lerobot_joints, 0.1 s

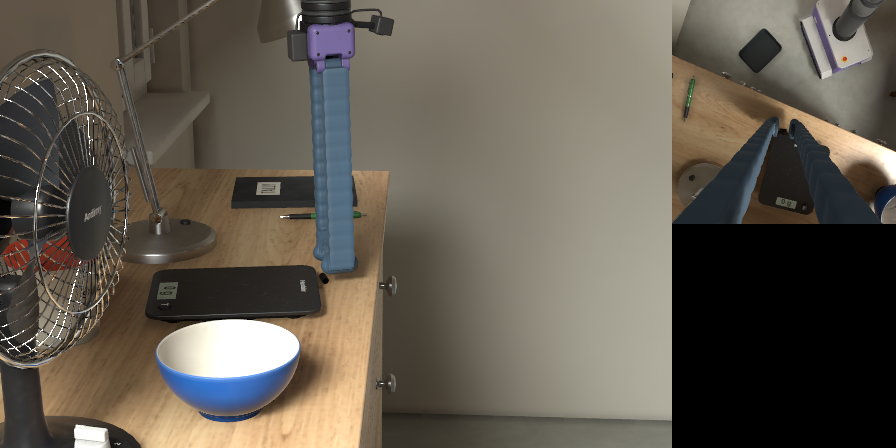R joints 59 50 83 -1 49 -30, 435 -694 46, -3 1 -100, 48 88 0, 28. Torso joints 217. Camera 1371 399 539, -62 -72 -30, -76 65 -1
{"j1.pos": 59.2, "j2.pos": 50.1, "j3.pos": 82.6, "j4.pos": -1.3, "j5.pos": 48.7, "j6.pos": -29.9, "grip.pos": 15, "t1.pos": 217.1}

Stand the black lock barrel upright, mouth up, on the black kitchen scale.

{"j1.pos": 59.2, "j2.pos": 50.4, "j3.pos": 82.5, "j4.pos": -1.3, "j5.pos": 48.5, "j6.pos": -29.8, "grip.pos": 15, "t1.pos": 217.1}
